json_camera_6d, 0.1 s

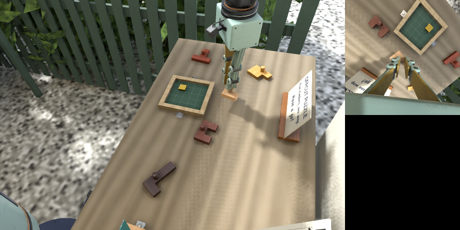R 188 -113 839, 8 64 77, -22 -74 63, 15. Camera 675, -7 -64 -76
{"arm": {"position": [0.188, -0.113, 0.839], "rotation": [-0.972, 0.220, -0.082, -0.221, -0.740, 0.635], "gripper": 0.015}}

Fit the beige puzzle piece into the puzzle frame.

{"arm": {"position": [0.164, -0.109, 0.837], "rotation": [-0.829, 0.464, -0.312, -0.555, -0.609, 0.567], "gripper": 0.000}}
